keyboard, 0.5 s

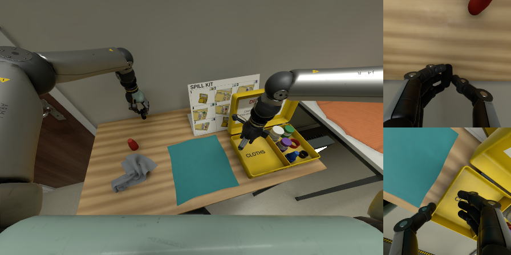R 243 515 308, 0 100 0, 63 -1 77, 43, tips 0 -31 145, 23 29 146, 0 30 147, -23 29 146. L -292 532 533, 0 100 0, -98 0 -19, 17, tips 0 17 144, 23 -11 145, 0 -18 147, -23 -11 145. Base. Head 0 52. Camera 649, 0 79 61, 100 0 0

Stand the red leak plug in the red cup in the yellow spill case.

R> a41 s1 q8 x1 L> d24 r8 s30 e33 x15 middle 0 2 0
